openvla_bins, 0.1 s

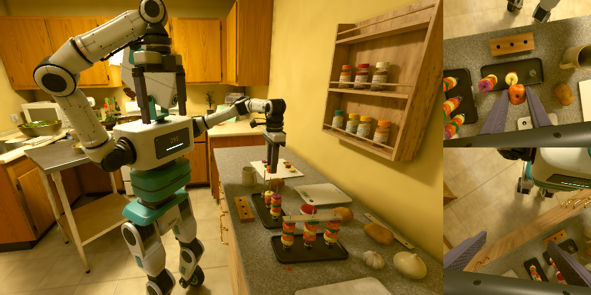R -163 -95 589, 2 94 33, 54 -29 79, 128. L 213 88 853, 3 94 34, -11 -34 94, 34. Base. Camera 1487, -2 -94 -33

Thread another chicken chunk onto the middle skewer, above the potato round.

128 128 128 128 128 128 255 127 129 127 128 128 128 65 128 128 128
